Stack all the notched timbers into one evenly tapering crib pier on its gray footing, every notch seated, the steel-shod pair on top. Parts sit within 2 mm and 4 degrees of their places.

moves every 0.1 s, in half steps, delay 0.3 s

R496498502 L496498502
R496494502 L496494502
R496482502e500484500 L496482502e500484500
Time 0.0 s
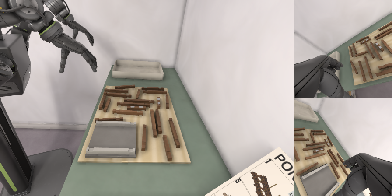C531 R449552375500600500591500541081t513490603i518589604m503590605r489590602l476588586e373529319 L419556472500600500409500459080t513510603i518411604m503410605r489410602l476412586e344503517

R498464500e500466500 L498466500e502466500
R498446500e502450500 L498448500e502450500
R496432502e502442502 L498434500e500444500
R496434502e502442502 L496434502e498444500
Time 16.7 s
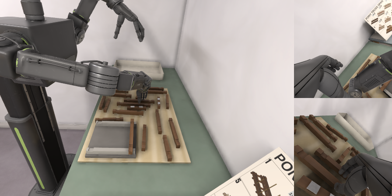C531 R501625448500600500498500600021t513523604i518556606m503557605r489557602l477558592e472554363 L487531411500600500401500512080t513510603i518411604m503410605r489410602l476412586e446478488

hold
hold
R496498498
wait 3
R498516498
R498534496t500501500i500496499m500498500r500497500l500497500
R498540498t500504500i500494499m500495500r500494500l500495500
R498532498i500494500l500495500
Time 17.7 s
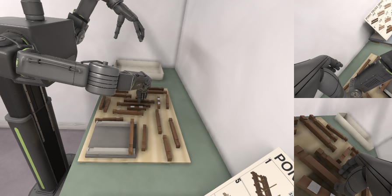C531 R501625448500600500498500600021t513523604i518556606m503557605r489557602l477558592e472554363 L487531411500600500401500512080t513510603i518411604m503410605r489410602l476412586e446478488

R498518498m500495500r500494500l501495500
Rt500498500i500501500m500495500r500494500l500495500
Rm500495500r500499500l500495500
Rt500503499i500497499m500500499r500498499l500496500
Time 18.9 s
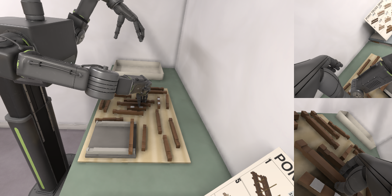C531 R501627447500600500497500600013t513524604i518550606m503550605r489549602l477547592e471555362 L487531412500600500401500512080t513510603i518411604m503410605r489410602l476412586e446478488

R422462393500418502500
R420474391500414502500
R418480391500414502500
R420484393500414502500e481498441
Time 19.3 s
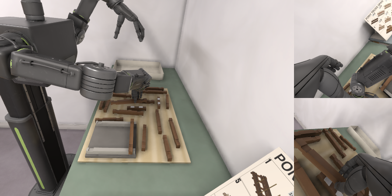C531 R491617434501600500464501593013t513524604i518550606m503550605r490549602l477547592e470551349 L487531411500600500401500512080t513510603i518411604m503410605r489410602l476412586e446478488

R418490391500414502500e485482451
R420494391500414502500e488456459
R418498391498414502500e492434467
R420504393498414502500e493422480
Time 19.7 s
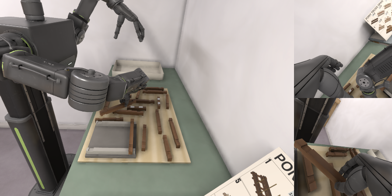C531 R479614417501600500426501567013t513524604i518550606m503550605r490549602l477547592e467551338 L487531411500600500401500512080t513510603i518411604m503410605r489410602l476412586e446478488

R422510395498416502500e493426486
R425516402498422504500e494436494
R439526416498436504500e496460498
R453534437498452502500
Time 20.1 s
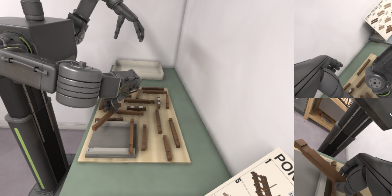C531 R466614399501600501403501525013t513524604i518550606m503550605r490549602l477547592e466540333 L487531411500600500401500512080t513510603i518411604m503410605r489410602l476412586e446478488

R470528460498470502500
hold
R492506494
R496502500500498500500
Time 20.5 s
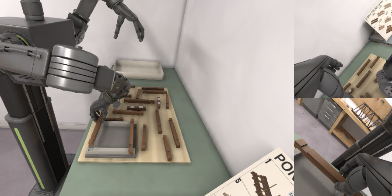C531 R457619387500600500400500491013t513524604i518550606m503550605r490549602l477547592e465535332 L487531411500600500401500512080t513510603i518411604m503410605r489410602l476412586e446478488

hold
hold
R498508502496502502500
R498518504494506504500
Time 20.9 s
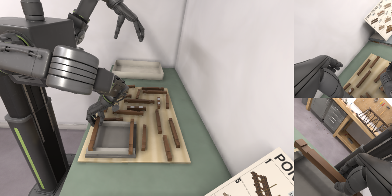C531 R456620385500600500401500486013t513524604i518550606m503550605r490549602l477547592e465536332 L487531411500600500401500512080t513510603i518411604m503410605r489410602l476412586e446478488

R498524504
R498524502
R498520500t501505499m500501500
R498516500
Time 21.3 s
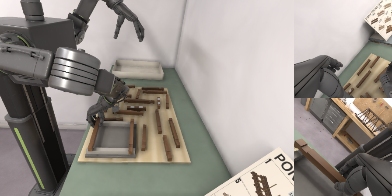C531 R456622385498600498401498488013t513524604i518550606m503550605r490549602l477547592e466538333 L487531411500600500401500512080t513510603i518411604m503410605r489410602l476412586e446478488

Rm500499500
hold
hold
hold
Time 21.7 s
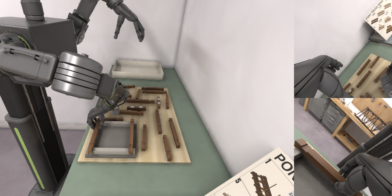C531 R456625385498600497401498489013t513524605i518550606m503551605r490549602l477547592e466540334 L487531411500600500401500512080t513510603i518411604m503410605r489410602l476412586e446478488

hold
hold
R500502502
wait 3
Rt500502500i500498500r499500500
Rt499500500i500499500m500499500r500499500
Rt500499500i500501500m500501500r500501500l500501500
Rt500498500i500502500m500502500r501502500l500502500
R500496500t500498500i500503500m500503500r500503500l500503500
R504490502t500497500i500503500m500504500r500503500l500504500
R504470504500502500500t500494500i500508499m500508500r500509500l500509500e500474502
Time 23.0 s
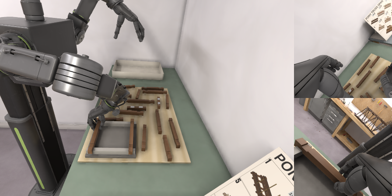C531 R456626385498600497401498489016t513523605i518551606m503551605r490550603l477548592e466540334 L487531411500600500401500512080t513510603i518411604m503410605r489410602l476412586e446478488

R507448512500508500500t500501500i500503499m500502500r500504500l500507500e498466500
R524434539500526498500t500499500i499504500m500504500r500506500l500508500e500462506
R544432571500546498500i499502500l500506500e505474518
R562446600500564498500e512490533
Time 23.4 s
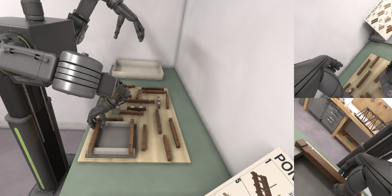C531 R457622386498600497401498490026t513519605i518557605m503557605r490557603l477556592e466537334 L487531411500600500401500512080t513510603i518411604m503410605r489410602l476412586e446477488

R574464614500574500500e517504545
R577480623502578500500e521516555
R579492625502580498500e521528557
R579500627502580498500e517546551
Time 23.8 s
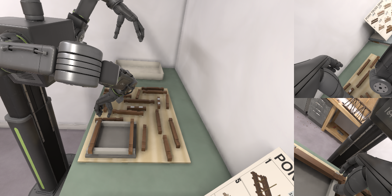C531 R466613400498600497402499520027t513520605i517559605m503559605r490560603l477561592e468534339 L487531411500600500401500512080t513510603i518411604m503410605r489410602l476412586e446478488

R579506627502582496500e517556553
R577512627502582496500e513548561
R579516625502582496500e514534575
R579522627502582496500e511524587
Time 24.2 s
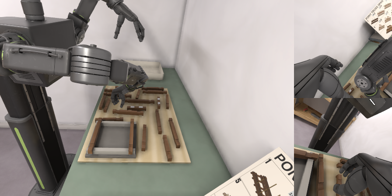C531 R479612420498600498421499561027t513519605i517559605m503559605r490560603l477561592e471540348 L487531411500600500401500512080t513510603i518411604m503410605r489410602l476412586e446478488

R579530625500582496500e507532593
R575536620500580496500e501544592
R568540612502574496500e495560588
R555546591502560496500e488562575
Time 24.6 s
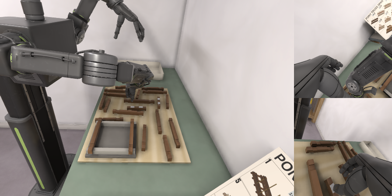C531 R492616440498600499456500590027t513519605i517559605m503559605r490560603l477561592e472545361 L487531411500600500401500512080t513510603i518411604m503410605r489410602l476412586e446478488

R538546564502544496500e487560559
R522534537
R509520517
hold
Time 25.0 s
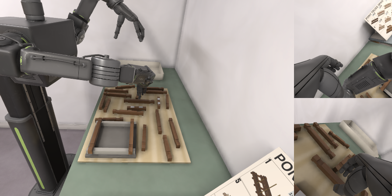C531 R502622456498600499490501599027t513519605i517559605m503559605r490560603l477561592e471554374 L487531412500600500401500512080t513510603i518411604m503410605r489410602l476412586e446478488

R498502500500502498500
R498500498
hold
hold
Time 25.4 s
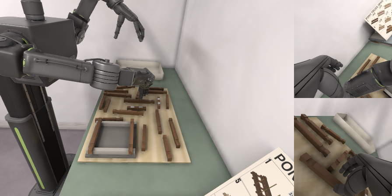C531 R503625459499600500495500600027t513519605i517559605m503559605r490560603l477561592e470556376 L487531412500600500401500512080t513510603i518411604m503410605r489410602l476412586e446477488

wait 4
R496516496t499507500i500495500m500495500r500494499l500495500
R494532496e490538497
R494538496502500500500i500494500m500495500r500494500l500495500e490546499
R496532496t500506500i500494500m500495500r500495500l500494500e490542501
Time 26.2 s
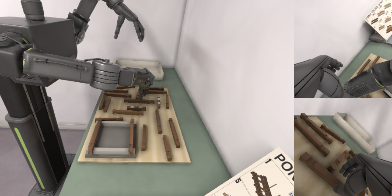C531 R503626459500600499495500600025t513520605i517558605m503558605r490559602l477561592e470557376 L487531412500600500401500512080t513510603i518411604m503410605r489410602l476412586e446477488

R498520498t500505500i500494500m500495500r500496500l500494500
Rt500501500i500498500m500494500r500495500l500494500
Rt501505498i500498499m500499499r500499500l501495500
R496498496
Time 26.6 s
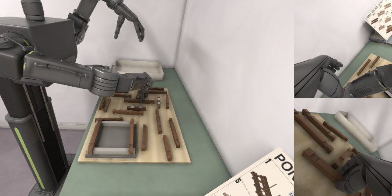C531 R503631458499600500495500600013t512526605i517552606m503552606r490552602l476553592e469563376 L487531412500600500401500512080t513510603i518411604m503410605r489410602l476412586e446478488

R493482486i500498499m500501499r500499500e505496478
R486464471r500499500e509490452
R475448443500498500500e511482416
R463440414500496500500
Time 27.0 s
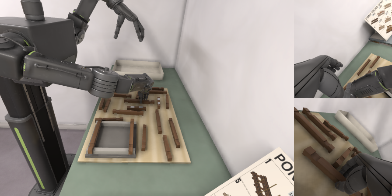C531 R503631458499600500495500600013t513527605i517552606m503552605r490551603l477548592e469563375 L487531412500600500401500512080t513510603i518411604m503410605r489410602l476412586e446478488

R450440387
R443444371500496500500
R438452362500494500500t499504499r500499499e476456350
R436458358
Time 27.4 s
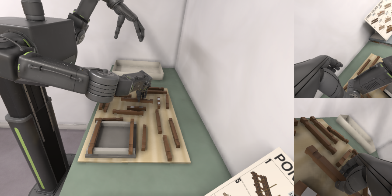C531 R498623446500600500494500600013t513527605i518552606m503552605r489551603l477548592e471559359 L487531412500600500401500512080t513510603i518411604m503410605r489410602l476412586e446478488

R436466356500494502500
R436474356498494502500
R438486360498494502500e429484376
R441498370498494502500e426490392
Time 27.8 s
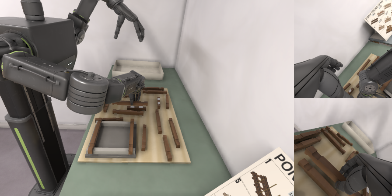C531 R489615424501600501491499600013t513527605i517552606m503552605r489551602l477548592e466552334 L487531411500600500401500512080t513510603i518411604m503410605r489410602l476412586e446478488

R452514395
R464526424
R478524457
hold
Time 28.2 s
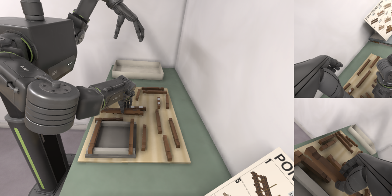C531 R480614402501600501489500599013t513527605i517552606m503552605r489551602l477548592e454550315 L487531411500600500401500512080t513510603i518411604m503410605r489410602l476412586e446478488

R494506494
hold
hold
hold
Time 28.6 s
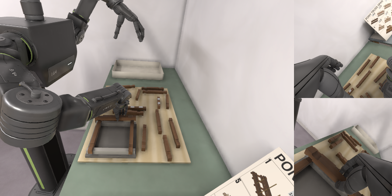C531 R477618397500600500488500599013t513527605i517552606m503552605r489551602l477548592e450552311 L487531411500600500401500512080t513510603i518411604m503410605r489410602l476412586e446478488

hold
hold
R500498504
hold
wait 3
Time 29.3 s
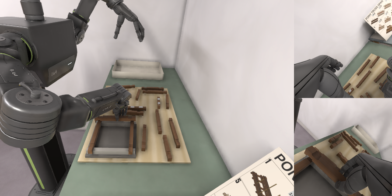C531 R477618397500600500488500599013t513527605i517552606m503552605r489551602l477548592e450552311 L487531411500600500401500512080t513510603i518411604m503410605r489410602l476412586e446478488

R498508502502500504500
R500516502504500506500
R500522502
R500522500
R498518500
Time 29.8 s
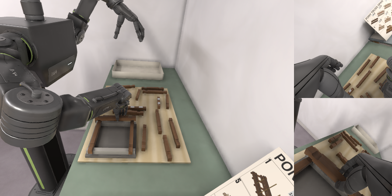C531 R477618397499600500488499599013t513527605i517552606m503552605r489551602l477548592e450553312 L487531411500600500401500512080t513510603i518411604m503410605r489410602l476412586e446478488

R498514500
R496510502
hold
hold
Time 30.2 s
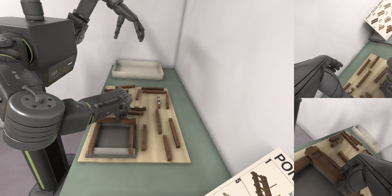C531 R478622397497600502488498599013t513527605i517552606m503552605r489551602l477548592e450555312 L487531411500600500401500512080t513510603i518411604m503410605r489410602l476412586e446478488

hold
Rt500502500i500499500r501500500
Rt501500500i500501500r500500501
Rt500499500m500501500r500501500l500501500
R498498500t500498500i500502500m500502500r500502500l500502500
R498496500t500498500i500502500m500503500r500503499l500503500
R500490500t500497500i500503500m500504500r500504500l500504500
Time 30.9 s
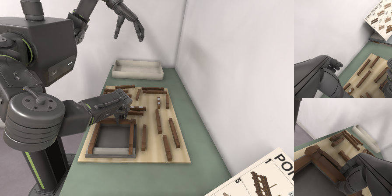C531 R478623397497600502488498599015t513525605i518553606m503553605r490551602l477548592e450555312 L487531411500600500401500512080t513510603i518411604m503410605r489410602l476412586e446478488

R504472500500504500500t500494500i500506500m500506500r500507500l500510500
R514454499500510500500t500499500i500501500m500501500r500503500l500507500
R540448498500528500500t500497500i500503500m500502500r500504500l500508500e502468496
R570454498500548498500i500501500e508460500
R594468497500566498500e515466511
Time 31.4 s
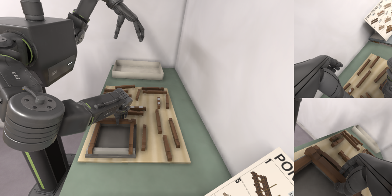C531 R478620397497600502489498599025t512521605i518558606m503558605r490557602l477556592e450554312 L487531411500600500401500512080t513510603i518411604m503410605r489410602l476412586e446478488

R606480498498574498500
R612488498498578498500
R612494498498578498500
R612502498500578498500
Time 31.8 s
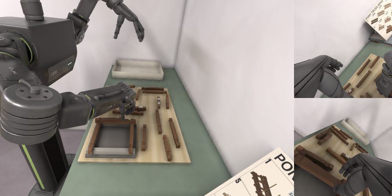C531 R489614396498600502516498599027t512519605i518559606m503559605r490560602l477561592e452548312 L487531411500600500401500512080t513510603i518411604m503410605r489410602l476412586e446478488

R612506498500578498500
R614510498498580498500
R614514498498580498500e541516562
R614518498498580498500e542520570
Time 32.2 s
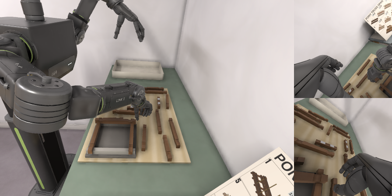C531 R508613396498600502556500583027t512519605i518559606m503559605r490560602l477561592e457547318 L487531411500600500401500512080t513510603i518411604m503410605r489410602l476412586e446478488

R612522498498578496500e542526578
R608530498498576498500e539534586
R600534498498570498500e537536594
R580542499498558498500
